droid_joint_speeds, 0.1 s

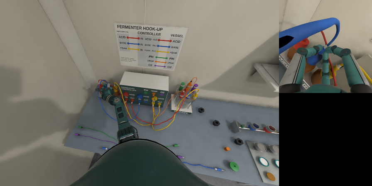R joints -19 26 56 84 -34 -3, 701 258 168, 97 22 -10, 23 -96 15, 6, tips 0 -18 153, 7 4 149, -7 4 150. Torso joints 777. Base. Camera 103 -2 815, 62 -1 -79, -1 -100 0

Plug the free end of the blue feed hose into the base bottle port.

[0.00, 0.06, -0.25, 0.28, 0.01, -0.33, 0.81, 0.000, 0.040, -0.040, -0.039, -0.022, -0.061, 0.036, -0.026, -0.060, 0.000, 0.000, 0.000, 0.00]
